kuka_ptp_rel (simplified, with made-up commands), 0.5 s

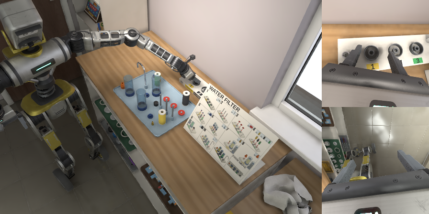R joints -12 112 32 132 -61 89 -129, 288 -283 298, 0 0 -100, 0 -100 0, 110. L joints 80 64 -110 47 -117 40 69, 508 712 91, 33 60 -73, 87 -49 -1, 69. Torso joints 453. Base. Camera 1129 -305 1111, -45 50 -74, 74 67 0

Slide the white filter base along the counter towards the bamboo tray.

L: PTP_REL {A1 -2.27, A2 -3.24, A3 0.67, A4 -6.62, A5 2.33, A6 -0.56, A7 0.33}
